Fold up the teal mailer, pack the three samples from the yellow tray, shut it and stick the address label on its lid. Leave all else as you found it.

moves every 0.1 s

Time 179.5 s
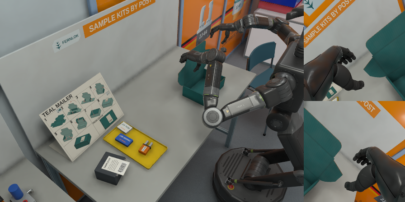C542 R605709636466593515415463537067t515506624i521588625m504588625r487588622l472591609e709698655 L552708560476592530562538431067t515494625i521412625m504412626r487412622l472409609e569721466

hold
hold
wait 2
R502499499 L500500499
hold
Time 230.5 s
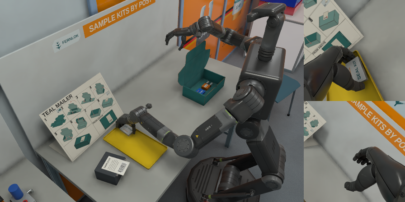C542 R531697597463593507410463520067t515506624i521588625m504588625r488589622l473590609e623703631 L462778505497600502576503435076t515498625i521407626m504406625r487409622l473407608e536730431

Lt501478499i500512500m500506500l500503501
Lr501503500
Lt500480499i500512500m500507500r501504500l500504501
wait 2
L501488499
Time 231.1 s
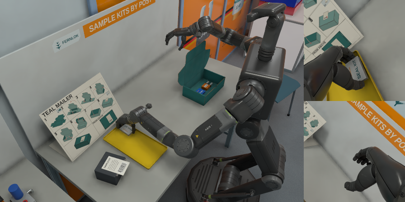C542 R531697597463593507410463520067t515506624i521588625m504588625r488589622l473590609e623703631 L462778505497600502576503435069t516494625i521410626m504410625r487409622l473413609e536730431

L501476499
L501461499
L501453500
L501448500
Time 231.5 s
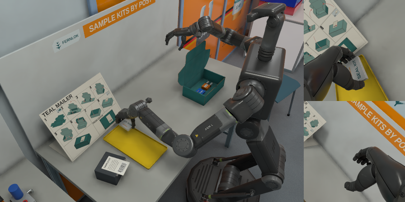C542 R531697597463593507410463520067t515506624i521588625m504588625r488589622l473590609e623703631 L462765504497600502576504435069t516494625i521410626m504410625r487410622l473413609e534726429

L501446500
L504446500502500502500
L507447501504499505500
L512449502505499506500
